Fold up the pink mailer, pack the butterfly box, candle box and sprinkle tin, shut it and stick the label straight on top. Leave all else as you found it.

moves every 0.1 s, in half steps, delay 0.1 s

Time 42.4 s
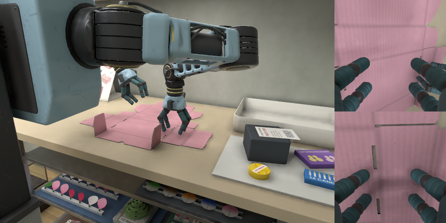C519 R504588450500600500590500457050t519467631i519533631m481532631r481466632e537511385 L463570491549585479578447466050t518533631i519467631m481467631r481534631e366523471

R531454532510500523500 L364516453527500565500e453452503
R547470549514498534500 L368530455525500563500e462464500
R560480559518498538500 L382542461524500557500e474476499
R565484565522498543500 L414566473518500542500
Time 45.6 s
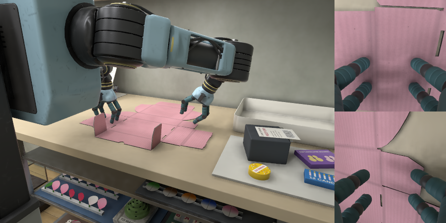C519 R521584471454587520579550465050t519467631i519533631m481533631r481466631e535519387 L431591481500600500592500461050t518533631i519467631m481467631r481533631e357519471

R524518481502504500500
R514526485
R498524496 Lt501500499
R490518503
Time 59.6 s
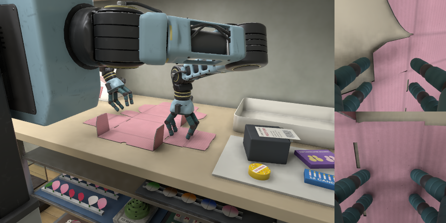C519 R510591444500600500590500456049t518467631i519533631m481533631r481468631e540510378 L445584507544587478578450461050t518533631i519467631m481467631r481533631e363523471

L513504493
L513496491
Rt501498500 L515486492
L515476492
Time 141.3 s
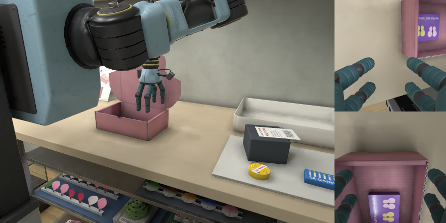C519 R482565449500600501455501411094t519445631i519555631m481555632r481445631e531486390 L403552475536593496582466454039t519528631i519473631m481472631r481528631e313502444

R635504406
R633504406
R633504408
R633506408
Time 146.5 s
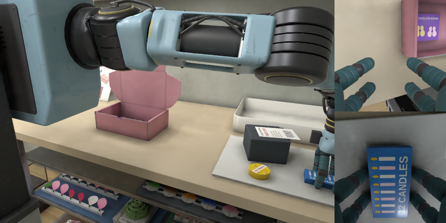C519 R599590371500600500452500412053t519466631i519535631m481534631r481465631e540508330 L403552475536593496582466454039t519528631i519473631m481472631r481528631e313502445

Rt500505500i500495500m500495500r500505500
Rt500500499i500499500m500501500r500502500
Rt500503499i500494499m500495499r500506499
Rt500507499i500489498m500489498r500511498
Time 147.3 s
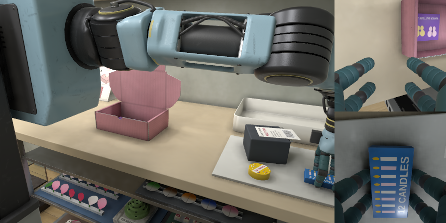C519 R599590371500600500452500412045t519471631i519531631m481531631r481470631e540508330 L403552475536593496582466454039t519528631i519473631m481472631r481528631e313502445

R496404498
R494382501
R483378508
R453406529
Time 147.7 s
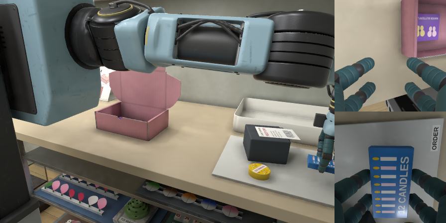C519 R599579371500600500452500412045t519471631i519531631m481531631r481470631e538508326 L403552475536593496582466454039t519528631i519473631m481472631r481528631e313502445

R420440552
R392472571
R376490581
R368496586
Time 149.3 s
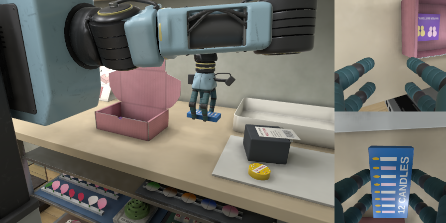C519 R526564421501600499454500411045t519471631i519531631m481531631r481470631e544498350 L403552475536593496582466454039t519528631i519473631m481472631r481528631e313502445

R366500586502498502500
R364500586
R364500586e446482643
R364500586e435486636
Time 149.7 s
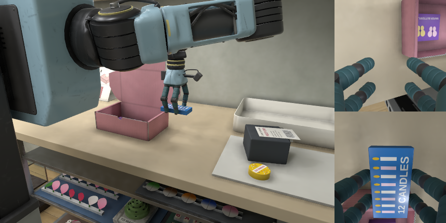C519 R501563437501600499454500411045t519471631i519531631m481530631r481470631e540494374 L403552475536593496582466454039t519528631i519473631m481472631r481528631e313503445

R366502584e421492630
R366502584e410500623
R366500584
R366500584
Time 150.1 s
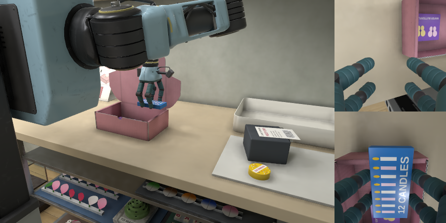C519 R479563452501600499455500411045t519471631i519531631m481530631r481470631e528492397 L403552475536593496582466454039t519528631i519473631m481472631r481528631e313502445

R371500580502498502500
R390500566
R418500549
R453500527
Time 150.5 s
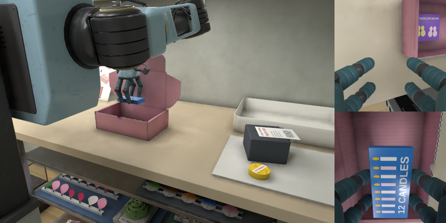C519 R458563466501600499455499411044t519471631i519531631m481530631r481470631e510494413 L402552475536593496582466454039t519528631i519473631m481472631r481528631e313502445

hold
hold
hold
R498500498502500500500
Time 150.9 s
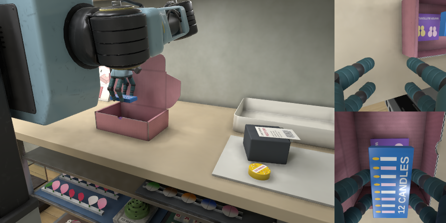C519 R452564470500600499455500411044t519471631i519531631m481530631r481470631e504495416 L403552475536593496582466454039t519528631i519473631m481472631r481528631e313502445

hold
hold
R502516496
R502540496
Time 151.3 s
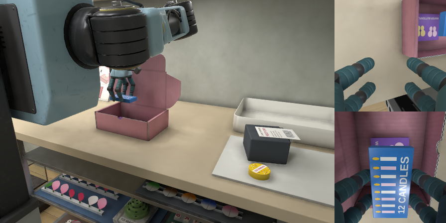C519 R451564470500600500455500411044t519471631i519531631m481530631r481470631e504495416 L402552475536593496582466454039t519528631i519473631m481472631r481528631e313502445

R502574496
R500598498
R500602498
R500588498
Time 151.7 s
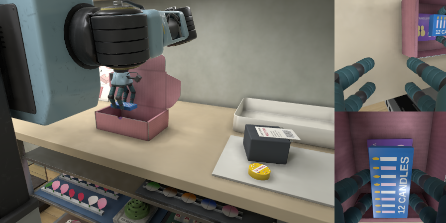C519 R452574470500600500455500411044t519471631i519531631m481530631r481470631e503500417 L403552475536593496582466454039t519528631i519473631m481472631r481528631e313502445

R500562496
R502538496
hold
hold
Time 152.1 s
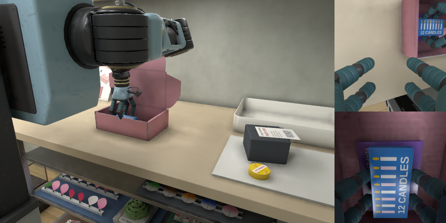C519 R451586470500600500455500411044t519471631i519531631m481530631r481470631e502506418 L402552475536593496582466454039t519528631i519473631m481472631r481528631e313502445

R500500498
hold
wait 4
R504500496
hold
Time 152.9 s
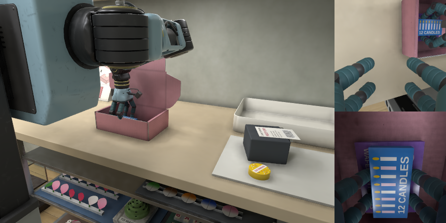C519 R451587470500600500455500411044t519471631i519531631m481530631r481470631e502507418 L402552475536593496582466454039t519528631i519473631m481472631r481528631e313502445

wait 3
Rt500503499i500495499m500495499r500505499
Rt500499500i500500501m500499500r500499500
Rt500498500i500502500m500502500r500498500
Rt500496500i500504500m500504500r500496500
Rt500492500i500509500m500509500r500492500
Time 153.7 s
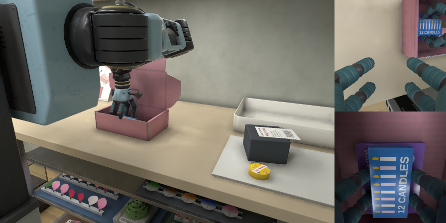C519 R452587470500600500455500411047t519469631i519532631m481532631r481468631e502507417 L402552475536593496582466454039t519528631i519473631m481472631r481528631e313502445

Rt500492500i500509500
Rt500495500i500509499m500505500r500495500
Ri500506499
R500488496i500500499
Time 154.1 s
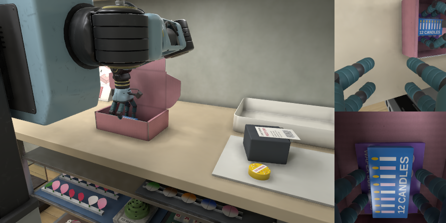C519 R452588470500600500455500411063t519461631i519540631m481539631r481461631e502507418 L402552475536593496582466454039t519528631i519473631m481472631r481528631e313502445

R500472496i500497500
R500444498
R502412498
R507394493500502500500
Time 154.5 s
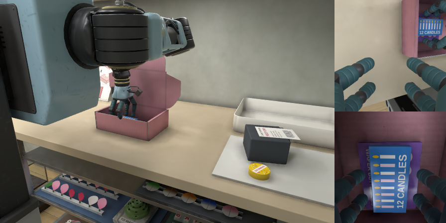C519 R452584470500600500455500411064t519461631i519541631m481539631r481461631e503505417 L403552475536593496582466454039t519528631i519473631m481472631r481528631e313502445

R520394480500504500500
R545420461500510500500
R575452436500516500500e578460446
R600480414498522500500e596472428
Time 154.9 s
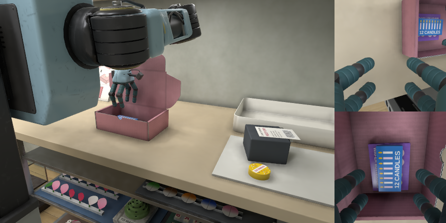C519 R455567467500600501453501412063t519461631i519540631m481539631r481461631e508496414 L402552475536593496582466454039t519528631i519473631m481472631r481528631e313502445

R615496402498526500500e604480411
R620502398498526500500e602490398
R620506396498526500500e595494386
R620504398498526500500
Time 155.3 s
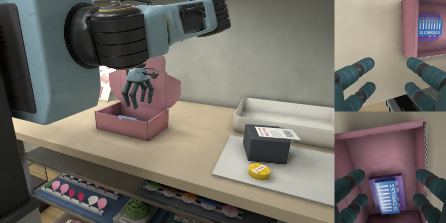C519 R472565453500600501442501419063t519461631i519540631m481539631r481461631e525492400 L403552475536593496582466454039t519528631i519473631m481472631r481528631e313502445

R618504396496526500500
R620504398496526500500
R620506396498526500500
R620506396498528500500
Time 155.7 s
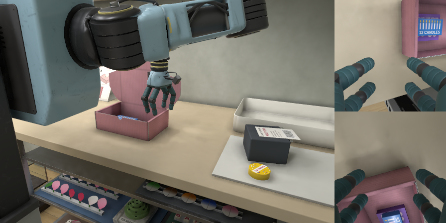C519 R492565436500600501430501428063t519461631i519540631m481539631r481461631e539492378 L403552475536593496582466454039t519528631i519473631m481472631r481528631e313502444

R618504396498528500500
R618504396498528500500
R618504398498526498500
R618506398498526498500
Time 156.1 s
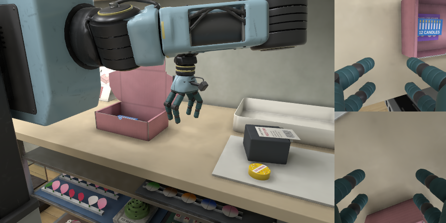C519 R513566420500600501420500440063t519461631i519540631m481539631r481461631e544499350 L403552475536593496582466454039t519528631i519473631m481472631r481528631e313502445

R618506398496526498500
R618506398496526500500
R620506396496526500500e449548396
R620504396498526498500e447546412
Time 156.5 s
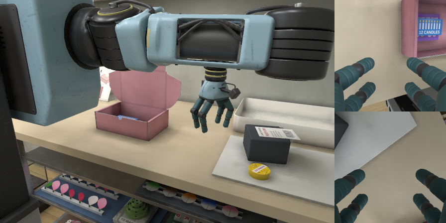C519 R532567403500600501412500453063t519461631i519540631m481539631r481461631e539507327 L403552475536593496582466454039t519528631i519473631m481472631r481528631e313502445

R618504398498526498500e451542430
R603504409498524498500
R582504427498520498500
R554504452
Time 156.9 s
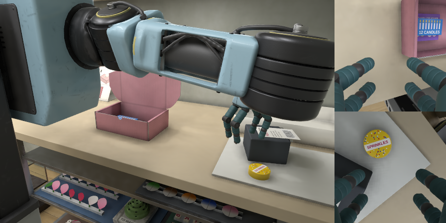C519 R550567389500600501406500465063t519461631i519540631m481539631r481461631e530514313 L403552474536593496582466454039t519528631i519473631m481472631r481528631e313502445

R527502473498506498500
hold
hold
hold
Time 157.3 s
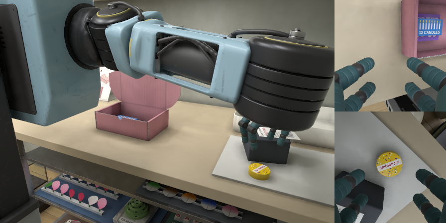C519 R559568381500600500404500472063t519461631i519540631m481539631r481461631e528515311 L403552475536593496582466454039t519528631i519473631m481472631r481528631e313502445

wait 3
R498498500
R498498502
hold
hold
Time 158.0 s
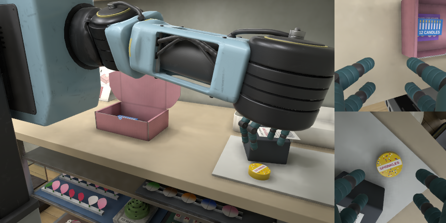C519 R559568381500600500404500472063t519461631i519540631m481539631r481461631e528515311 L403552475536593496582466454039t519528631i519473631m481472631r481528631e313502445

hold
R500514498
R500534500
R502566500
R502588500e507498509
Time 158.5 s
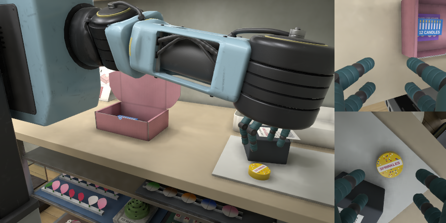C519 R559570381500600500404500472063t519461631i519540631m481539631r481461631e529515311 L403552475536593496582466454039t519528631i519473631m481472631r481528631e313502445

R500596498e507500509
R498586498e511494513
R498562498e511492513
R498540498e507488507
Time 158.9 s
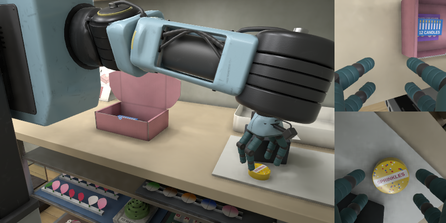C519 R560583382500600500404500472063t519461631i519540631m481539631r481461631e530514313 L403552475536593496582466454039t519528631i519473631m481472631r481528631e313502445

hold
hold
R498500500
hold
